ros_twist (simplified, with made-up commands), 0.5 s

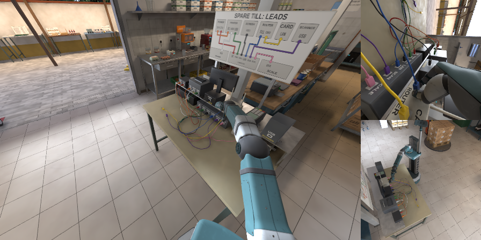R 843 342 192, 72 -26 -65, 33 95 -2, 0, tips 19 36 124, 15 61 126, 6 40 69. Base. Head 32 42. Camera 10 219 765, 63 40 -67, 54 -84 0

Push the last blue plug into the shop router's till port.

twist: {linear: {x: 0.019, y: -0.013, z: 0.000}, angular: {x: -0.01, y: 0.00, z: -0.03}}
gripper: {position: 0.000}
thumb: {thumb_x: 0.002, thumb_y: -0.001, thumb_z: 0.000}
index: {index_x: 0.000, index_y: 0.000, index_z: 0.000}
middle: {middle_x: 0.000, middle_y: -0.007, middle_z: 0.008}
cmd_vel: {linear: {x: 0.000, y: 0.000}, angular: {z: 0.003}}
head: {pan: 0.00, tilt: 0.00}
